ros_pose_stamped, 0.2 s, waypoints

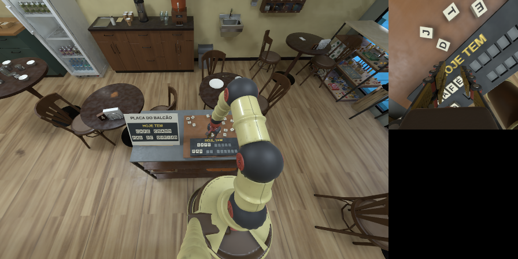R 544 29 86, 0 0 -100, -67 -75 0, 33. Base. Head -2 59. Camera 48 191 1068, 51 -1 -86, -3 -100 0
pose: {position: {x: 0.5439, y: 0.0287, z: 0.0861}, orientation: {x: 0.934, y: -0.357, z: -0.002, w: 0.000}}
gripper: {position: 0.0326}
base: {forward: 0.0000, left: 0.0000, turn_left: 0.000}
head: {pan: -0.026, tilt: 1.034}

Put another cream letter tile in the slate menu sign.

pose: {position: {x: 0.5660, y: 0.0232, z: 0.0854}, orientation: {x: 0.989, y: -0.148, z: 0.001, w: -0.002}}
base: {forward: 0.0000, left: -0.0002, turn_left: 0.000}
head: {pan: -0.028, tilt: 1.033}
